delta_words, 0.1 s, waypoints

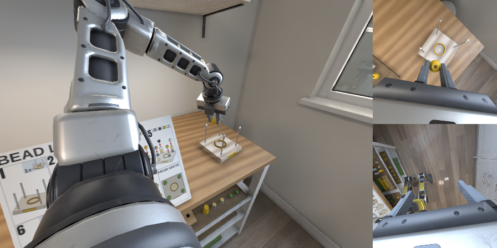R 399 19 -276, 0 100 0, 47 0 -88, 110. L 118 268 504, 20 92 35, 85 1 -52, 26. Base. Head 62 30. Camera 465, 0 50 87, 100 0 0

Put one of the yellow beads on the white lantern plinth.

R near 1 L right 25 near 15 cw 7 tipright 1 close 13 B500500500 E499500
